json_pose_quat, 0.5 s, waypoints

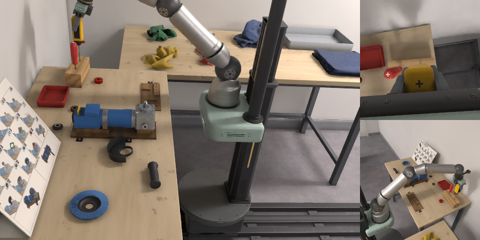R 722 -186 240, 34 -2 -94, -7 -100 0, 42. Camera 419 1464 847, -11 -83 -55, -99 7 8
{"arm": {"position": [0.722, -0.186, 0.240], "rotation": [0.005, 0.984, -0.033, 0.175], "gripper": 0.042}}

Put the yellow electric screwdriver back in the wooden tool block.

{"arm": {"position": [0.722, -0.186, 0.194], "rotation": [0.006, 0.984, -0.038, 0.175], "gripper": 0.001}}
